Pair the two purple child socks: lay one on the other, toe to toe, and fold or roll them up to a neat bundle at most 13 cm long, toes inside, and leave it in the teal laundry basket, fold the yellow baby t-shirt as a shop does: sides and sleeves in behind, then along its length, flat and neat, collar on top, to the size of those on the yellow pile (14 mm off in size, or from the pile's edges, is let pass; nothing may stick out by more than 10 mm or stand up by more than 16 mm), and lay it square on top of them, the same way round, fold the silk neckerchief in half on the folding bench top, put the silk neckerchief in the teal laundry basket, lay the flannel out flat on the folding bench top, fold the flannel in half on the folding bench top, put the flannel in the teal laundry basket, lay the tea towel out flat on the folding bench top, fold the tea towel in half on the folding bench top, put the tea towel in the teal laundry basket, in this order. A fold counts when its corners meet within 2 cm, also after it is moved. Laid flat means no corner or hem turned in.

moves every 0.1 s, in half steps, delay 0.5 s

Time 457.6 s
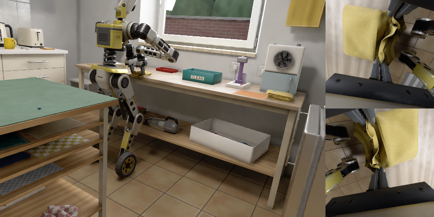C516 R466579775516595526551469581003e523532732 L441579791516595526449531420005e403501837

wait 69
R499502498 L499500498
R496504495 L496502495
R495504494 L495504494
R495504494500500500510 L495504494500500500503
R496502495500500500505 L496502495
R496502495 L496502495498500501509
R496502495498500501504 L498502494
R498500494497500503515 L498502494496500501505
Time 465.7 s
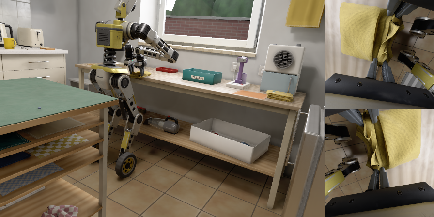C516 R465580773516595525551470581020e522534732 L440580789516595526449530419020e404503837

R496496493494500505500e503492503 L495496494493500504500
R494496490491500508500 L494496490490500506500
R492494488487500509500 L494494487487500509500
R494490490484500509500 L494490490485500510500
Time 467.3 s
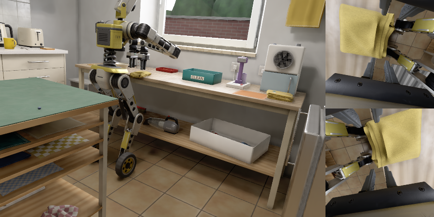C516 R467566777500600500553500585026e526524736 L442566793500600500447500415026e393492841

L500500500
hold
hold
hold
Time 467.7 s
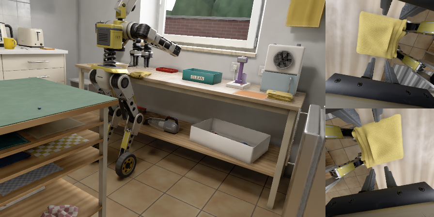C516 R471564783500600500553500585026e527521738 L446563799500600500447500415026e391489842

R504510515 L510508512
R510518531 L519518526
R515526542 L524526535
R518530545 L525530536
R515534540 L523534530
R512536529 L518536524
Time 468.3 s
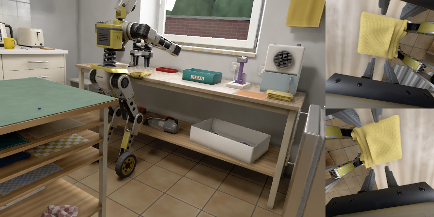C516 R472564783500600500553500585029e526521738 L447563800500600500447500415026e391490842

R507540518 L510538515500500500500
R502540509 L505542506
R501540502 L501540502
R500536500500500500497 L500534500e506512498
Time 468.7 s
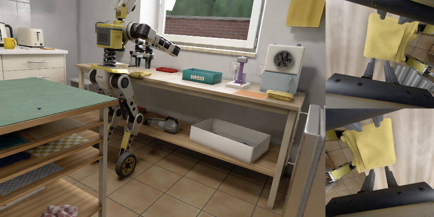C516 R475571793500600500553500585029e524522741 L452570808500600500447500415026e392493841

R500522500 L500522500
L500508500500500500503
R499496498500500500496 L500494500500500500503
R499486498501500502509 L500484500499500498497
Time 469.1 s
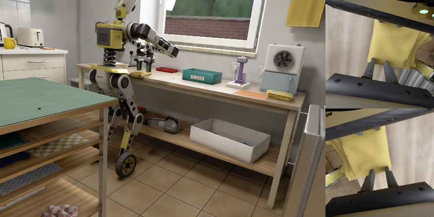C516 R476579796500600500553500585029e523526741 L454579810500600500447500415026e394498841

R500474500503500503500 L503472500496500495500
R497464503505500506500 L506466498496500493500
R492470506508500512500 L509472495494500490500
R488484508510500518500 L513484491489500483500
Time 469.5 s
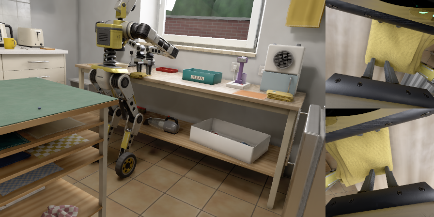C516 R476582796500600500553500585029e522526740 L454581809500600500447500415029e395499840

R481494511514500522500 L518494487485500476500
R476498515516500525500 L522498486485500473503
R481502511512500521500 L517502489489500481500
R490508506508500512500 L509508495494500490500
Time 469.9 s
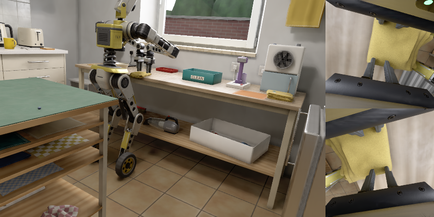C516 R475576796496600503553500585028e524525739 L455576809504600498447500415026e391497841

R497524503 L504524499496500495500
R500536500 L500536500
R499532498 L499530498
R500516500 L500516500500500500497
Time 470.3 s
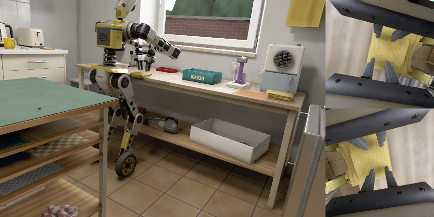C516 R471575799480597513553500585028e525527733 L459574807520597487447500416029e384500842

L500506500
R500498500 L500496500
R499482498 L499480498e500482503
R499468496 L499468498
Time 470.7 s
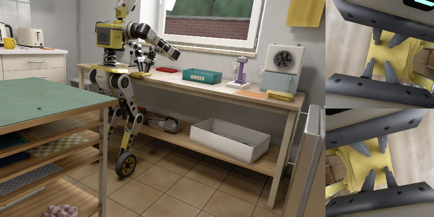C516 R470580799477596515553500585028e525530732 L459580806523596485447500415029e384504842

R498468494 L496468495
R492476488 L492476488
R480486470 L481488469500500500503
R471494454 L471494454
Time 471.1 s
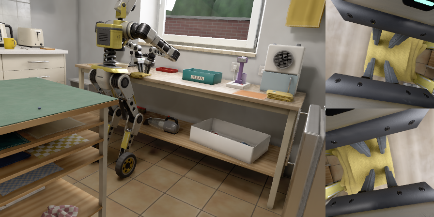C516 R470580799477596515553500585028e525530732 L459580806523596485447500415026e384503842

R473500452 L471498454
R479504466 L479504466
R489518483 L489520481
R496532493 L496532493
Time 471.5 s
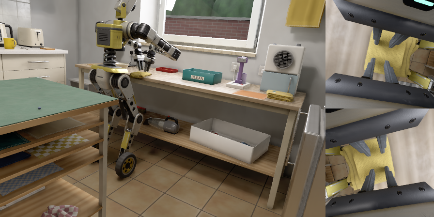C516 R468574796477596515553500585028e526528731 L457574803523596485447500415026e383500842

R500534497 L499534498
R499526498 L500526500
R500514500 L500514500500500500497
R501502502 L498502501501500502500
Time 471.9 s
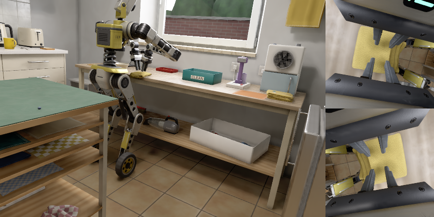C516 R464574788477596515553499585028e526530728 L453574795524596485447500415029e382502842

R506484498496500495500 L494484502504500505500e510480502
R510464494494500490500e508476522 L490464506506500510500
R516446491491500487500 L488446510509500513500
R521438490489500483500 L488438510510500515500
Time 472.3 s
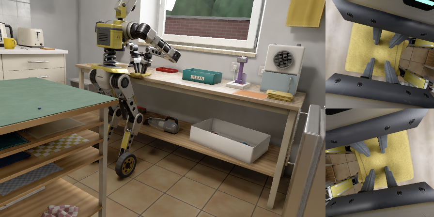C516 R463581788477596515553500585028e525532727 L452580795523596485447500415026e383505842

R518446490490500485500 L488446510509500516503
R512460492494500490500 L491460508508500512500
R506480498496500495500 L495478504
R503494500
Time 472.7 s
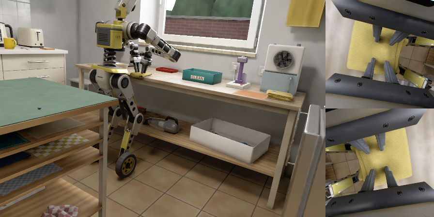C516 R465576787482598512553500585028e527528731 L451575796518598488447500415026e385499842

R500500500
R500500500
hold
hold
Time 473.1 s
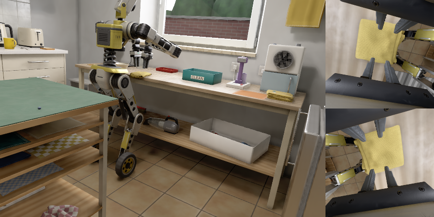C516 R469565785491599506553500585028e527523735 L449565798509599495447500415029e387492842

B496500500
B486500502
B471500504
L497498497500500500500 B458500505
B448500506
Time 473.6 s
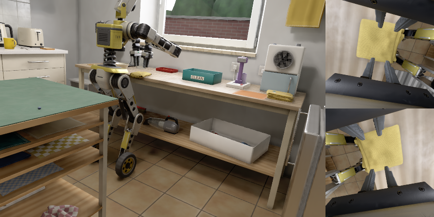C516 R469565785491599506553500585028e527523735 L449565798509599495447500415029e387492842

B442499507
B440499508
B443500508
B451500506
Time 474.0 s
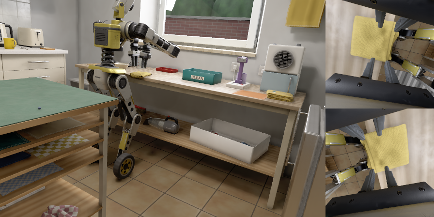C516 R462565777491599505552500585028e521523727 L442565790509599494447500415029e380492833

B462500505
B476500503
B490500501
hold
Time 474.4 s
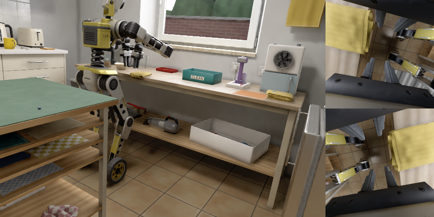C516 R446565757491599505550500586028e506523709 L426564769509599495449500414029e363492812

hold
hold
hold
hold
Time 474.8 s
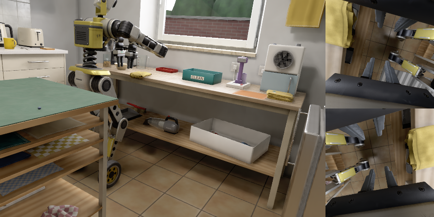C516 R439565748491599505550500587028e500523700 L418564759509599495450500413029e355492801

R507502502506502495504 L504502505509500498503
R517504504512502487510 L508504509516500494509
R522506505519504482500 L510508515525502492500
R526508506522504479506 L513510518529502491506
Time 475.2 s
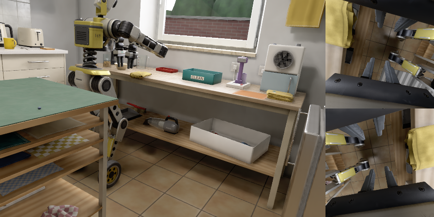C516 R439565748491599505550500587028e500523701 L419565760509599495450500413029e356492802

R528510508525504476500 L514510520532500488500
R529510509527504477507 L514510520534500487507
R526510509527504477500 L514512520534500487500
R525510511527504477506 L516512518534500487506
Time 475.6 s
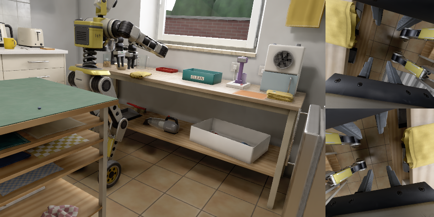C516 R443566749501599516551486585044e501523700 L421566762514599509450514415044e358492801

R523512512527504477500 L516512518532500486500
R520512512529504478506 L513512518532500486506
R516512513530502480500 L511514517531500484500
R514514514529500481506 L513514515530500483506e538522483
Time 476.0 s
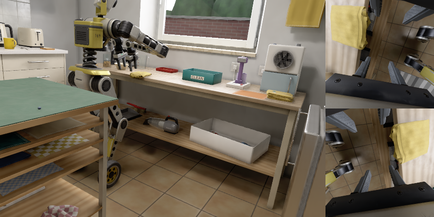C516 R448568751516593532549464579051e502523697 L423568766522593529452536420051e365493800

R510516515529500481500 L512516514530500483500
R509518516531500481505 L512518514531500481505
R507520515533500480500 L510520512531500481500
R507520515531500481506 L510520512531500481506
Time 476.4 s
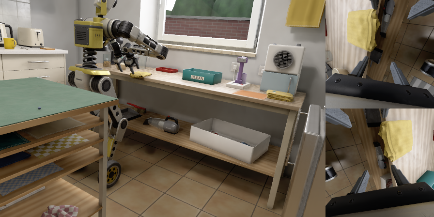C516 R453571753532580550543441568063e501526696 L426571770531581550457559432063e373497798

R507520515531500481500 L510522512531500481500
R507520515531500481504e484520506 L510520512529502481504e519552476
R506518513527500482500 L509518511525502484500e503556479
R505514512524500485500 L508518509524500485500e493556482
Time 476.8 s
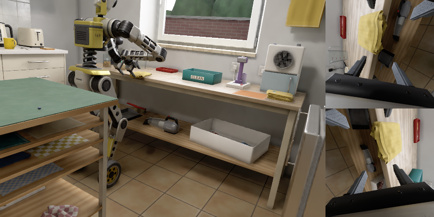C516 R455575756542562566533421552074e498531694 L429574773541562567467579448074e381505793

R504512507517498489500 L505512506518500490500e493542485
R503508503510498494500 L503508503510500494500e492528491
R501504502506500498500 L501504502505500496500
hold
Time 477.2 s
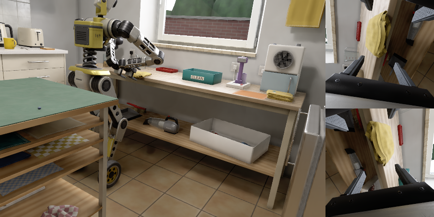C516 R456579759549540577521408533084e495536695 L431579775549540577479592466084e384515788

hold
hold
hold
hold
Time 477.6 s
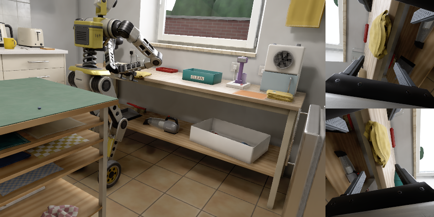C516 R457581761551529581516404524084e493538696 L432581776551529581485596475084e383522786

R503500503 L501500502
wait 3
R506504510 L505504512e488504505
R514508520 L509510523e474512509
R519508526 L512512529e468514509
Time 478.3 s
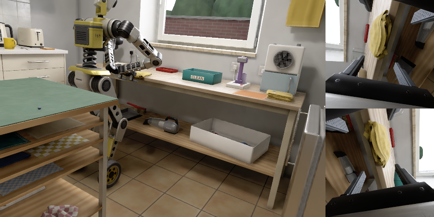C516 R457581761551529581516404524084e493537696 L432581776551529581485596475084e383522786

R520508527 L515508530e470512507
R520506530 L517504530e472510508
R517504530500500500494 L517504530500500500494e474512506
R517502530 L517502530e474510506
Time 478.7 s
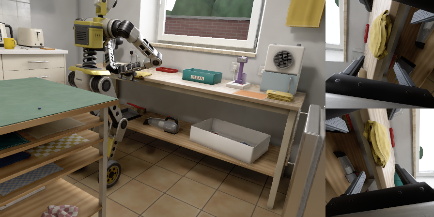C516 R458581762551529581516404524084e493537696 L433581778551529581485596475084e380523787

R518500527500500500493 L518502527500500500497e477510504
R512500521 L512502521e480510501
R509502513 L509500513e486508502
L504500507e493504501
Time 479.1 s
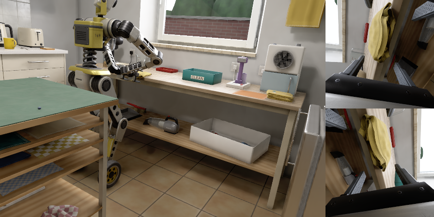C516 R462583768551529581516404524084e494535697 L436583785551529581485596475082e374526789

R501500502 Le497502500
hold
L502500499
hold
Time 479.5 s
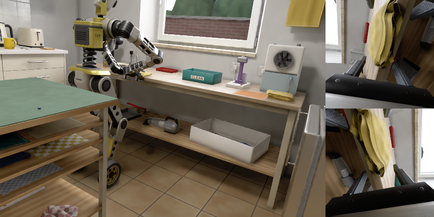C516 R466583774551529581516404524076e494534699 L439583790551529581485596475075e370528789

hold
hold
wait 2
R500500500500500500490 L502500499500500500491
hold
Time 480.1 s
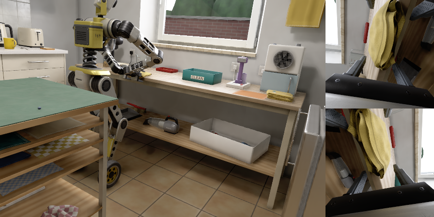C516 R466583774551529581516404524076e494534699 L440583790551529581485596475075e370528789

L500500500
hold
R500500500500500500491 L500500500500500500490
hold
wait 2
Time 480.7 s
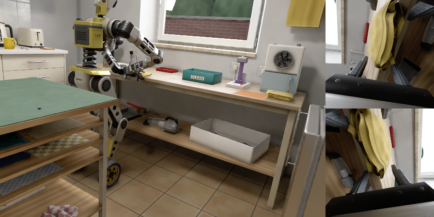C516 R466583774551529581516404524066e494534699 L440583790551529581485596475066e370528789

R501500502500500500491 L500500500500500500491
hold
hold
hold
R500500500500500500490 L500500500500500500491
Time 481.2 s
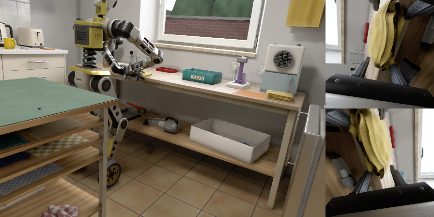C516 R466583774551529581516404524057e494534699 L440583790551529581485596475056e370528789

hold
hold
hold
R500500500500500500490 L501500502500500500490
hold
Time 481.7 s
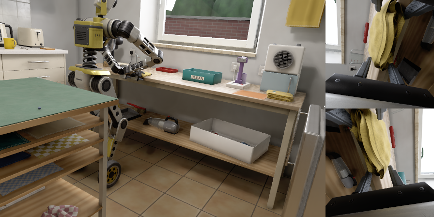C516 R466583774551529581516404524038e494534699 L440583790551529581485596475038e370528789

hold
hold
R500500500500500500490 L500498500500500500490
hold
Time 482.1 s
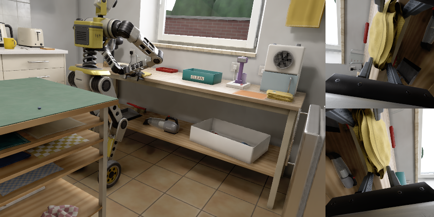C516 R466583774551529581516404524028e494534699 L440583790551529581485596475028e370528789

hold
hold
R501498502500500500491 L498502501500500500491
hold
L500502500
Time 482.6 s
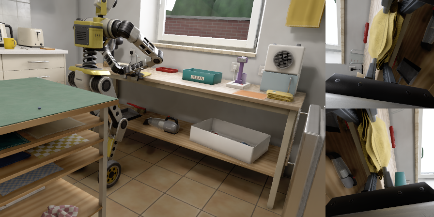C516 R466583774551529581516404524018e494534699 L440583790551529581485596475018e370528789

hold
L500500500500500500495
L500500500500500500495
hold
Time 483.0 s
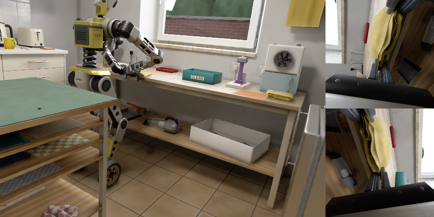C516 R466583774551529581516404525009e494534699 L440583791551529581485596475009e370528789

hold
hold
hold
hold
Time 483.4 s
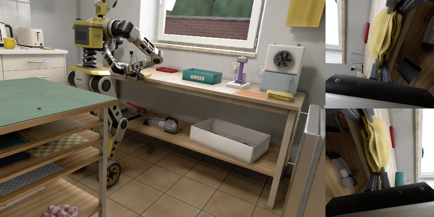C516 R466583774551529581516404525008e494534699 L440583791551528581485596476007e370528789

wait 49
R503494503497500500500 L500496500495502504500
R502486506494500502500 L501490502492502506500
R502478506490500506500 L503482503488500508500
R504476505487500509495 L501476504487498509500
R504474505485500510500 L502472506485500510500
R504472507482500510500 L505472506482500510500
R505470509479500512500 L505470509479500512500
R506472508478500514500 L506470510478500514500
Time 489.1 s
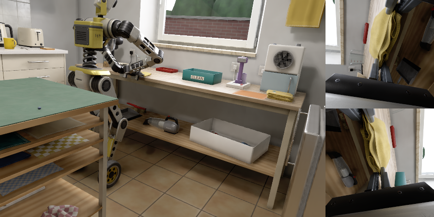C516 R466581775551533580517405528008e496532699 L440582791551533580482594472007e369525791

R506472510475500516500 L508470512475500516500e491454518
R509470513471500519500 L509470513471500519500e491450518
R510468515469500519500 L510470515469500519500e492452515
R510470515469500519500 L509470516469500519500
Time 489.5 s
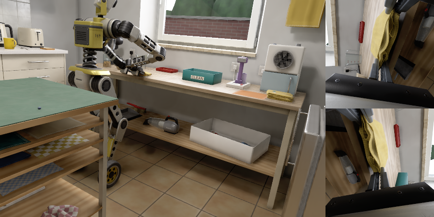C516 R467575776548546575524411539006e499526699 L441576792547546575476589461007e366519795

R510470518469500519500 L510470518470500520500
R511470519470500520500e503456519 L510470518470500520500
R512470521470500520500 L513470518470500517500
R512470521469500519500 L514470522470498517500
